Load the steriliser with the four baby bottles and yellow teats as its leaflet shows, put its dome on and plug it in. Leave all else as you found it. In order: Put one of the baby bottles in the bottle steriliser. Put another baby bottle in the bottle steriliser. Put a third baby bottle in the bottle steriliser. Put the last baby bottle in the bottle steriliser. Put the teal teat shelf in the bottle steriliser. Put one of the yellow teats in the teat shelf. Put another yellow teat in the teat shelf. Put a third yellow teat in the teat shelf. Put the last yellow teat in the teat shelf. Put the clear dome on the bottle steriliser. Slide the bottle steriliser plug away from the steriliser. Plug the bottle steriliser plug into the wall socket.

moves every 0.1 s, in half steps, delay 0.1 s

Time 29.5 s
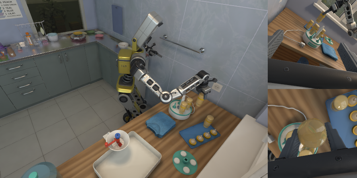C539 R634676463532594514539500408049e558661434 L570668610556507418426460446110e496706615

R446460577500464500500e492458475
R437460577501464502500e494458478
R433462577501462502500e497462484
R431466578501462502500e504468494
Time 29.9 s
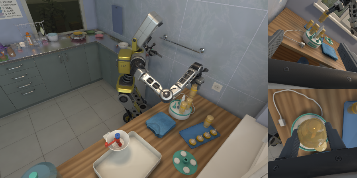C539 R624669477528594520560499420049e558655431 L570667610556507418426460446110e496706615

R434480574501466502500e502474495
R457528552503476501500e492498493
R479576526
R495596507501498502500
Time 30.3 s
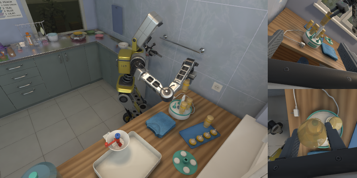C539 R612670490523594526575500434049e557650429 L570668610556507418426460446110e496706616

R498586501500498500500
R500560500
R500534500
R500514500
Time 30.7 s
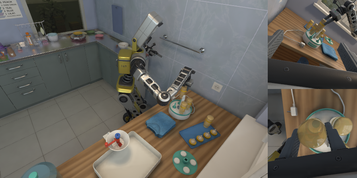C539 R612686491522594526576500435049e552658427 L570667610556507418426460446110e496706616

hold
hold
hold
R502520499500502500500
R504544498
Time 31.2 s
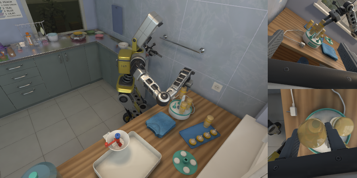C539 R612687491522594526576500435049e552659427 L570668610556507418426460446110e496706616

R502564499
R499570498
R499562498
R500548500
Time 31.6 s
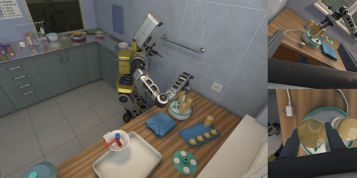C539 R612701490522594526575500434049e549664427 L570668610556507418426460446110e496706616

R500532500
R500520500499500498518
R500510500
hold
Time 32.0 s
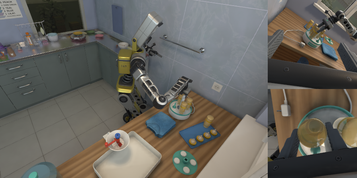C539 R612707490523594526576500434067e548666427 L570668610556507418426460446110e496706616

hold
hold
hold
R500478500
R501454497
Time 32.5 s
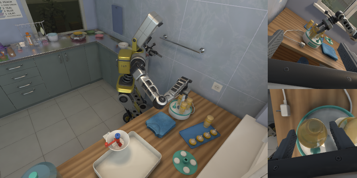C539 R612707490523594526575500434067e548666427 L570668610556507418426460446110e496706616

R508432489500506500500
R519424480502514499500
R534450465501524497500
R546484453500532496500
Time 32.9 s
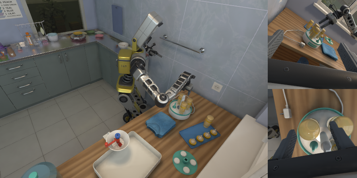C539 R616692486527593524569499427067e550660427 L570668610556507418426460446110e496706616

R551506444502538495500
R552508443502538495500
R552510443502538495500
R552510443501538493500
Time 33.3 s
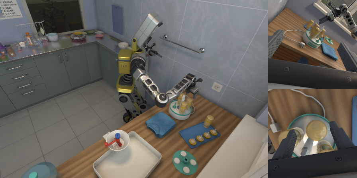C539 R627693474535592516546498411067e550660426 L570668610556507418426460446110e496706616

R551510444501538493500
R551508444501538493500
R551508444502538495500
R550510442500538496500
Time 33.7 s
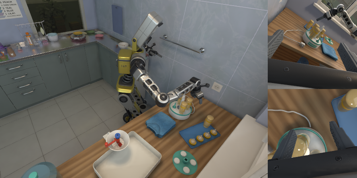C539 R638696462542590506519498402067e551661428 L570668610556507418426460446110e496706616

R550510442499538494500
R550508442501538493500
R550508442501536493500
R550510442501536493500
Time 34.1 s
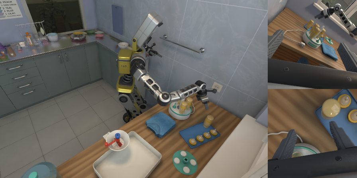C539 R649698449546589495491499400067e556661431 L570668610556507418426460446110e496706616

R548512443502538495500
R545516447500536496500
R533526462500524496500
R519532480498514496500
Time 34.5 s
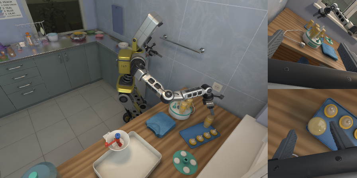C539 R658701439546587484467500405067e561661437 L570668610556507418426460446110e496706616

R506524490
hold
hold
hold
R500516500
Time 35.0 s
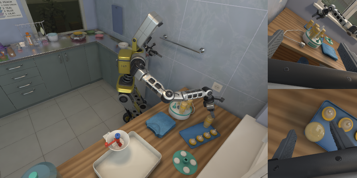C539 R659704438547587482465500406067e562662438 L570668610556507418426460446110e496706616

R500532500502502499500
R501550502
R501556502
R500552500
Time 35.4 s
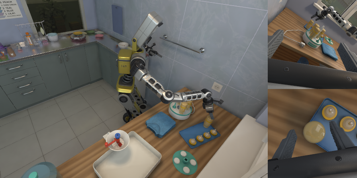C539 R659712438547587483464501407067e562665440 L570668610556507418426460446110e496706616

R500540500
R500526500
R500516500
hold
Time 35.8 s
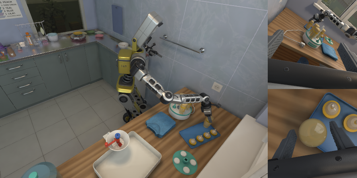C539 R659719438547587483464501407067e562667441 L570668610556507418426460446110e496706616

hold
R500500500500500500460
R500500500500500500460
R500500500500500500460
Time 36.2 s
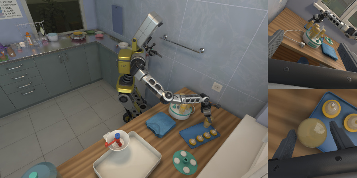C539 R659720438547587483464501407065e562667441 L570668610556507418426460446110e496706616

R500500500500500500490
R500500500500500500490
R500500500500500500490
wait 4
R500478500
R498452501
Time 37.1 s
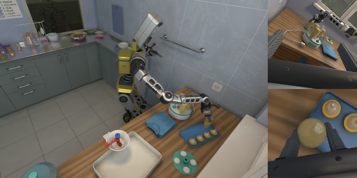C539 R659719438547587482464500407048e561667441 L570668610556507418426460446110e496706616

R497424504500496500500
R493408508500492500500
R480402519500484500500
R468408531500474500500
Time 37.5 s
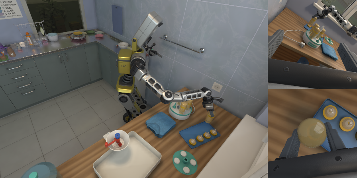C539 R657701440548586485470501405048e560661435 L570668610556507418426460446110e496706616

R461424539500466500500
R458438543501464502500
R452446543501462502500
R447448546500462500500
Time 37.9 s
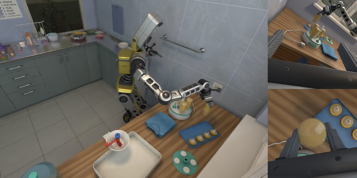C539 R648686448550586498495500400048e554657428 L570668610556507418426460446110e496706616

R439450548500462500500
R432450548501462502500
R426450549501462502500
R418450551501464502500
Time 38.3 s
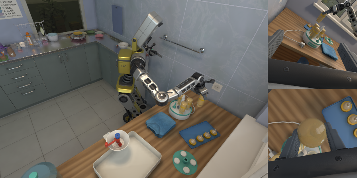C539 R634675459549586511523500403048e547654422 L570668610556507418426460446110e496706616

R414452551501466502500
R413454549501466502500
R411456550500466500500
R410460548502468499500
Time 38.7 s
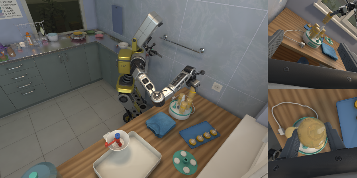C539 R615665469545586523546499411048e539650417 L570668610556507418426460446110e496706616

R410480548501468502500
R417506545501470502500
R444550532501480502500
R474586515501490502500
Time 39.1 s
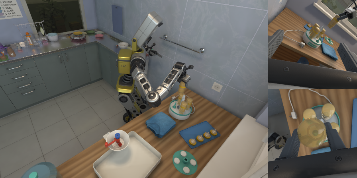C539 R599666478540587531562499422048e531649414 L570668610556507418426460446110e496706616

R491598504
R498588501
R500562500
R500538500
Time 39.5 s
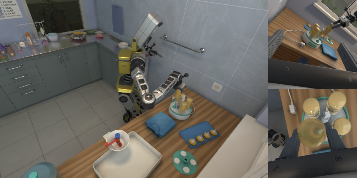C539 R598684479538587532563500423048e525652413 L570668610556507418426460446110e496706616

R500516500
hold
hold
R500522500
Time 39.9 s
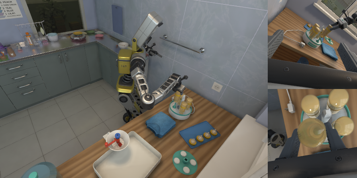C539 R598686479539587532563500423048e524652413 L570668610556507418426460446110e496706616

R500546500
R500564500
R500568500
R500562500
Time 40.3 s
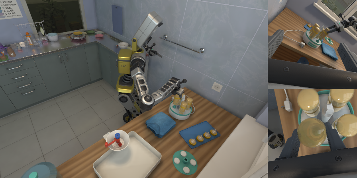C539 R598697479538587532563500423048e523654413 L570668610556507418426460446110e496706616

R500548500
R500532500
R500522500500500500519
hold
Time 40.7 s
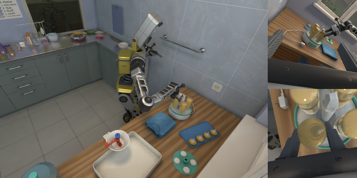C539 R598707479539587532563500423050e522657414 L570668610556507418426460446110e496706616

hold
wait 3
E491502
E467506
E435513
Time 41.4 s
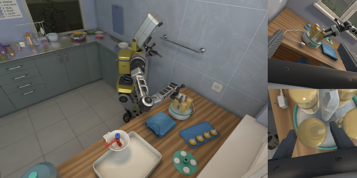C539 R598707479539587532563500423067e522657414 L570668610556507418426460446110e496706616

E406519
E392522
E397520
E422515
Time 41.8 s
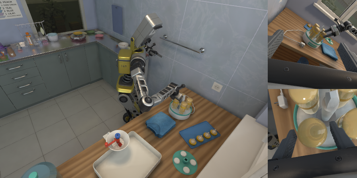C539 R598707479539587532563500423067e522657414 L570668610556507418426460446110e496706616

hold
hold
hold
hold
